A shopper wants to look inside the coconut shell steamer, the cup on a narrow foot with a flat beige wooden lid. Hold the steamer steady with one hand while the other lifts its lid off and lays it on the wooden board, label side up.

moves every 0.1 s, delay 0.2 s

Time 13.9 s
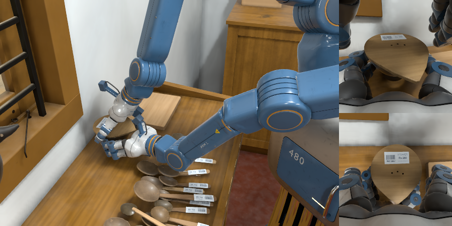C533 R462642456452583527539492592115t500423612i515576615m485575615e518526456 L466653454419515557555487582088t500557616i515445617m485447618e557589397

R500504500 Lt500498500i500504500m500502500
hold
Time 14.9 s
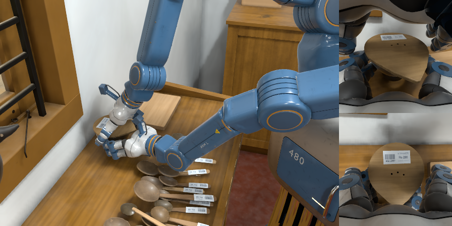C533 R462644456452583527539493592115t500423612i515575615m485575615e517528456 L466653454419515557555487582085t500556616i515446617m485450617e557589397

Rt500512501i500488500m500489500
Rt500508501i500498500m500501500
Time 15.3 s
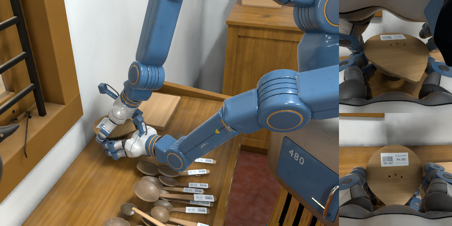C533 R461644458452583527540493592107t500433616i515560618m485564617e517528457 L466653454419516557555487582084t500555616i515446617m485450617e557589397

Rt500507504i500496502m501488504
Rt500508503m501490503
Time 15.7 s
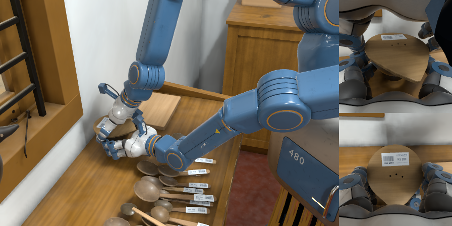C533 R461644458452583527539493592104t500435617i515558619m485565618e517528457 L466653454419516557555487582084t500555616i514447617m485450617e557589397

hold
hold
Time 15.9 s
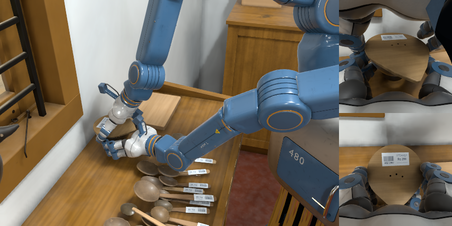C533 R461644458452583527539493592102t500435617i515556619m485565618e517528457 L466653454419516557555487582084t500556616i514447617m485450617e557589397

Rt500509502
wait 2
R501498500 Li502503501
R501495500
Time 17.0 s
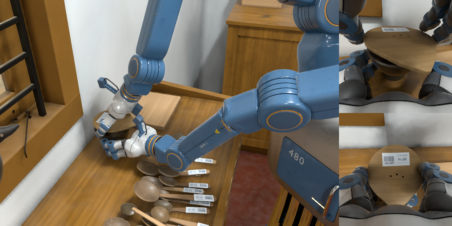C533 R462639458452583527539493592101t500436617i515554619m485566617e518525457 L466653454419515557555487582084t500555616i516447617m485451617e557589397

R500495500
hold
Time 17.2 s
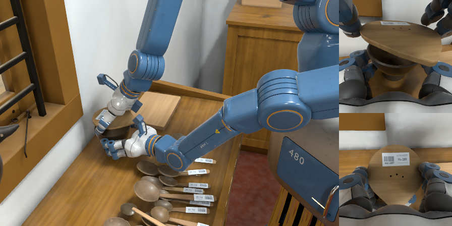C533 R461637458452583527539493592101t500436617i515554619m485566617e519523457 L466653454419515557555487582084t500555616i516447617m485451617e557589397

hold
hold
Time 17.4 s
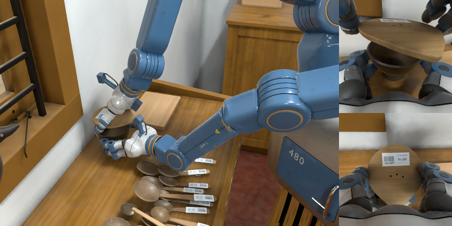C533 R461636458452583527539493592101t500436617i515554619m485566617e520522457 L466653454419515557555487582084t500555616i516447617m485451617e557589397

R504499505
R507498512500501500500
R510498519500502500500
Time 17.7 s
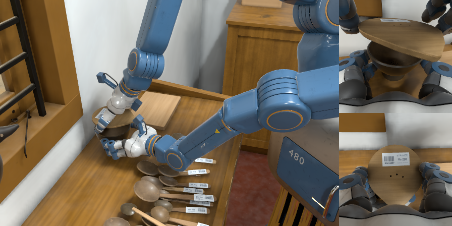C533 R461636458452583527539493592101t500436617i515554619m485566617e520522457 L466653454419515557555487582084t500555616i516447617m485451617e557589397

R513499525500503500500
R517499532500504500500
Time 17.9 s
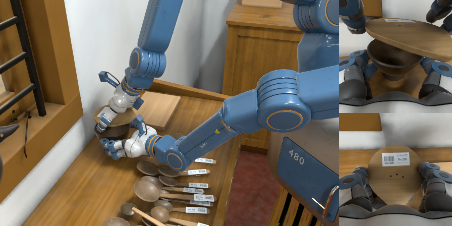C533 R463636460452583528540493591101t500436617i515554619m485566617e520521458 L466653454419515557555487582084t500555616i516447617m485451617e557589397

R520499537500504500500
R521500539500504500500
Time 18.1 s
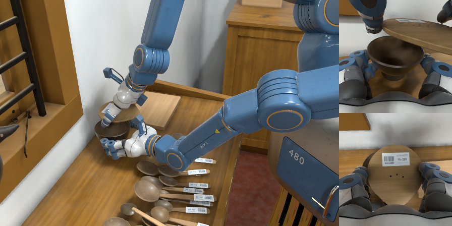C533 R465636466453583529542493590101t500436617i515554619m485566617e521520462 L466653454419515557555487582084t500555616i516447617m485451617e557589397

R521502539500504500500
R520504538500504500500
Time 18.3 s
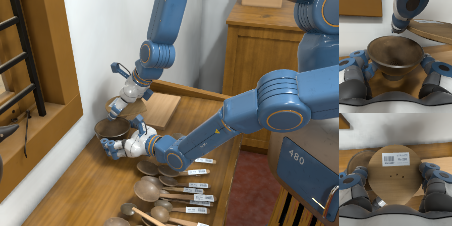C533 R470636474454583530545493589101t500436617i515554619m485566617e523519467 L466653454419515557555487582084t500555616i516447617m485451617e557589397

R520506538500505500500m502485503 Lt500497500i499504500
R520509538500505500500
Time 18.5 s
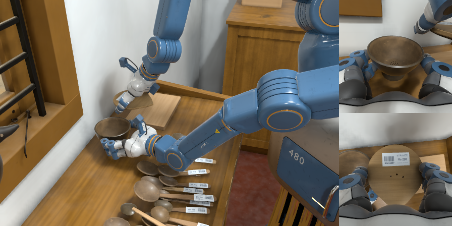C533 R474636483455583531548493588101t500436617i515554619m485566617e525518473 L466653454419515557555487582084t500555616i516447617m485451617e557589397

R520513537500504500500
R518520532500503500500
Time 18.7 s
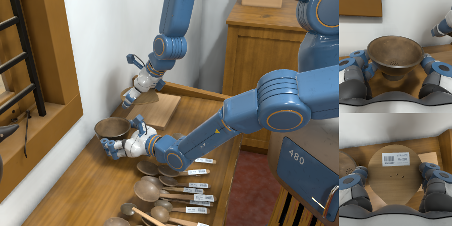C533 R479637491456583533551493586101t500436617i515554619m485566617e526518479 L466653454419515557555487582084t500555616i516447617m485451617e557589397

R514525526
R509525518
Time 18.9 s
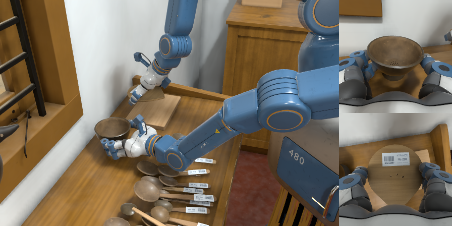C533 R483640499457583534554493584101t500436617i515554619m485566617e527520484 L466653454419515557555487582083t500555616i515447617m485451617e557589397

R505523509
R503518504
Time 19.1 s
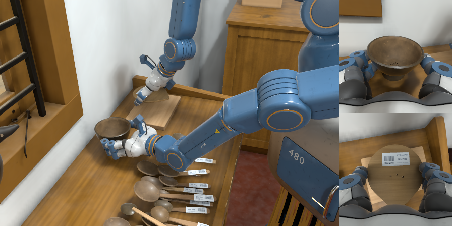C533 R486646505457583535555493583101t500436617i515554619m485566617e526525489 L466653454419516557555487582083t500555616i515447617m485451617e557589397

R502513501
R500509500
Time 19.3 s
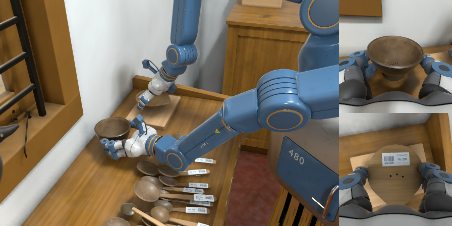C533 R487652508457583535555493584101t500436617i515554619m485566617e525530492 L466653454419516557555487582083t500555616i515447617m485451617e557589397

R500506500t500507502i499499500
R501503500
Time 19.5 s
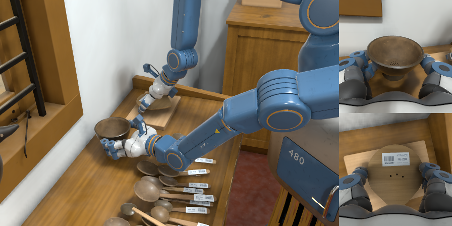C533 R488654508457583535555493583101t500436617i515554619m485566617e524533493 L466653454419516557555487582083t500555616i515447617m485451617e557589397

hold
hold
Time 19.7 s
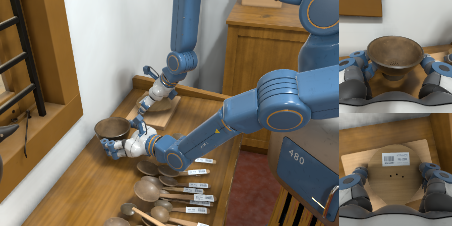C533 R487656508457583535555493583101t500436617i515554619m485566617e524535493 L466653454419516557555487582083t500555616i515447617m485451617e557589397

R500501500t500506501m502489502
Rt500502501m501497501
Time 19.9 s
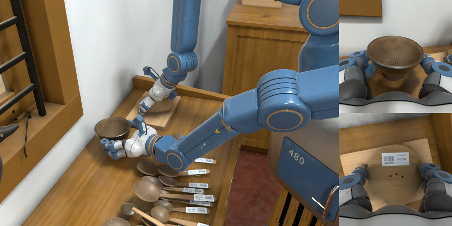C533 R488657508457583535555493583101t500436617i515553619m485565617e524535493 L466653454419516557555487582083t500555616i515447617m485451617e557589397

R500501500t500499500i500501500m500501500
Ri500502500m500502500
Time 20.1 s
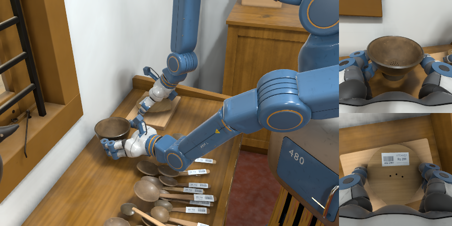C533 R488657508457583535555493583101t500435617i515553619m485565617e524535493 L466653454419515557555487582083t500555616i515447617m485451617e557589397

Rt500498500i500503500m500502500
Rt500498500i500504500m500502500
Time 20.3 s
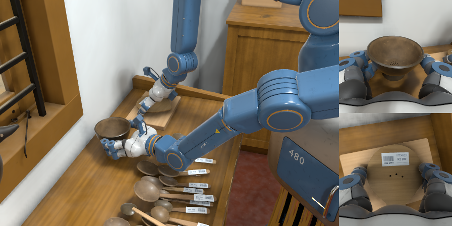C533 R488657508457583535555493583103t500434616i515553619m485566617e524535494 L466653454419515557555487582083t500555616i515447617m485451617e557589397

Rt500495500i500508501m500504500
Rt500494499i500512499m500503500
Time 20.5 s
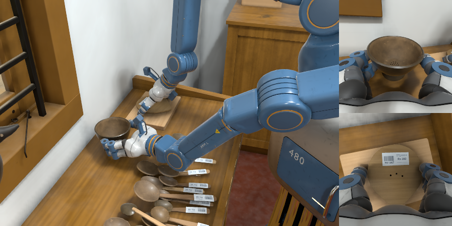C533 R488657508457583535555493583105t500433616i515555619m485568617e524535494 L466653454419515557555487582083t500555616i515447617m485451617e557589397

Rt500495498m500501500
Rt500496498i500508498
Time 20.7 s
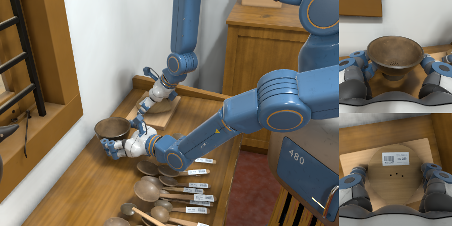C533 R488657508457583535555493584112t500431616i515560620m485570617e524535494 L466653454419515557555487582083t500555616i515447617m485451617e557589397

Rt500498499
Rt500500501
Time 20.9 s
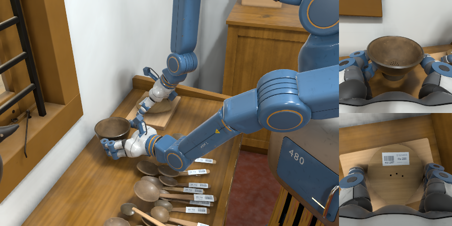C533 R488657508457583535555493584115t500428615i515566619m485571617e524536493 L466653454419515557555487582083t500555616i515447617m485451617e557589397

R501498500t500498499i500506497m500504498 Lt500498500i500503500
R501492500t500493496i500510494m500510495 Lt500499500i500501500
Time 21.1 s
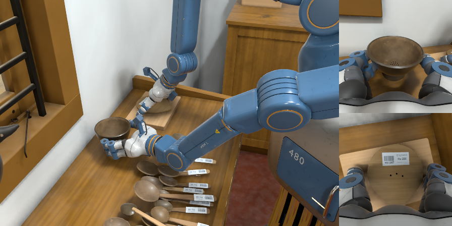C533 R488657508457583535555493584115t500426614i515569618m485570617e524536493 L466653454419515557555487582083t500555616i515447617m485451617e557589397

R501484499t500492494i500511493m500510494 Lt500501500i500499500m500499500
R504475497 Lt500502500i500499500m500498500
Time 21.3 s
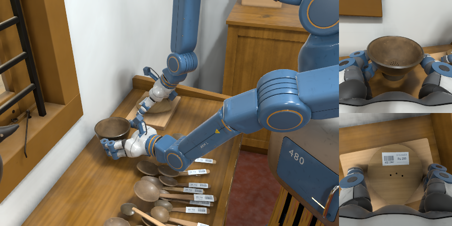C533 R488657508457583535555493584115t500426614i515571617m485571617e524535493 L466653454419515557555487582084t500555616i515447617m485451617e557589397

R507467495t500496497 Lt500502500i500498500m500497500
R512463490 Lt500503500i500497500m500496500
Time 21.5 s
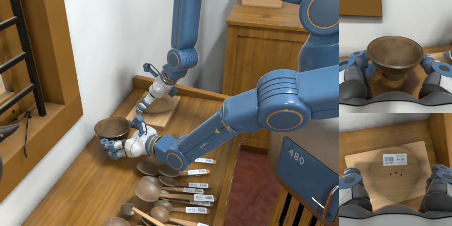C533 R488652508457583535555493584115t500421611i515577614m485578613e525532493 L466653454419515557555487582085t500556616i515446617m485451617e557589397

R517463486 Lt500506500i500494500m500492500
R521468484 Lt500511500i500490500m500487500
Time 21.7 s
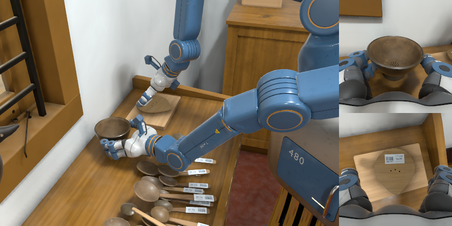C533 R490644506457583535555493584115t500419609i515580612m485579612e528525492 L466653454419515557555487582087t500557616i515445617m485449617e557589397

R522475483 L501499500i500490500m500488500
R518484486 L506497497m500490500
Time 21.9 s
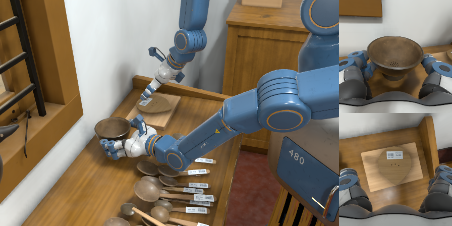C533 R494636503457583535555493584115t500418609i515581611m485580611e532517490 L466653454419515557555487582093t500560616i515442617m485446618e557589397

R512491490 L512493492
R506496494 L519487486
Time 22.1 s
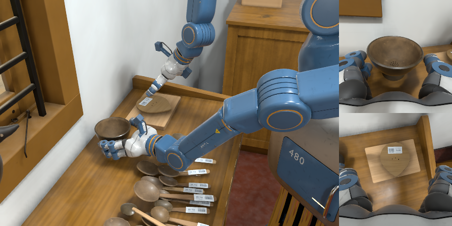C533 R499631499457583535554493584115t500418609i515581611m485580611e536511488 L466653454419515557555487582107t500567616i515435617m485438618e557589397

L525480482
L529474480
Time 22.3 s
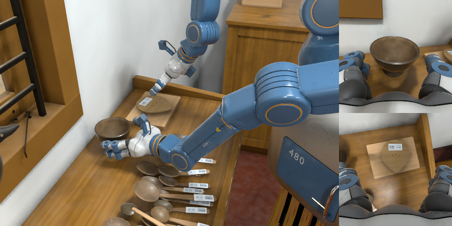C533 R501630497457583535555493584115t500418609i515581611m485580611e537509487 L470651452419515557555487582112t500568616i515433617m485434618e555584395

L530470479
L527470480e498457482
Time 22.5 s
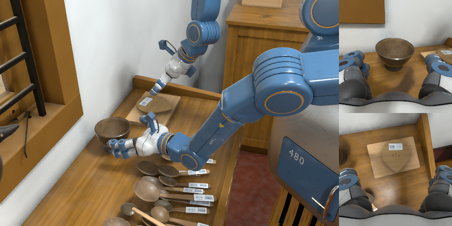C533 R501630497457583535555493584115t500418609i515581611m485580611e537509487 L476646448419516557555487582112t500568616i515433617m485434618e552575390

L523473484e500464488
L517478488
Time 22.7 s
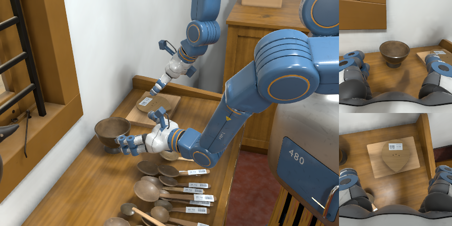C533 R501630497457583535555493584115t500418609i515581611m485580611e537509487 L481641444419516556555487582112t500568616i515433617m485434618e551565385

L511485492
L506493496
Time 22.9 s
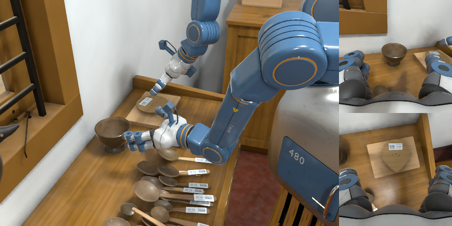C533 R501630497457583535555493583115t500418609i515581611m485580611e537509487 L487633440419516557555487582112t500568616i515433617m485434618e551557382

hold
hold
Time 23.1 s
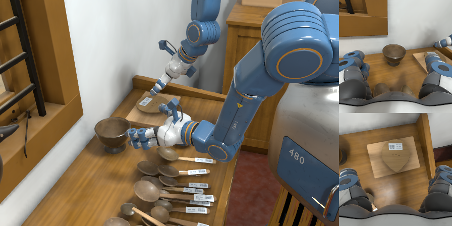C533 R501630497457583535555493583115t500418609i515581611m485580611e537509487 L489631438419516557555487582112t500568616i515433617m485434618e551553380

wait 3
L500500499
hold
hold
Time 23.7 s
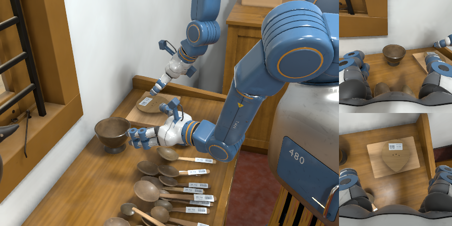C533 R501630497457583535555493584115t500418609i515581611m485580611e537509487 L489631438419515557555487582112t500568616i515433617m485434618e551552380

hold
hold
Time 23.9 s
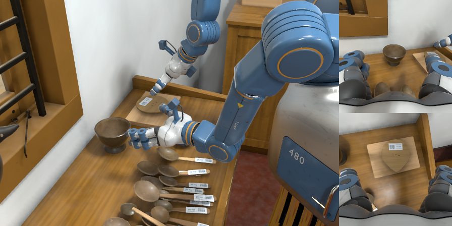C533 R501630497457583535555493584115t500418609i515581611m485580611e537509487 L489631438419515557555487582112t500568616i515433617m485434618e551552379

hold
hold
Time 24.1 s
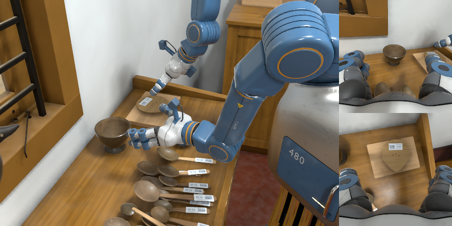C533 R501630497457583535555493584115t500418609i515581611m485580611e537509487 L489631438419515557555487582112t500568616i515433617m485434618e551552379

hold
hold
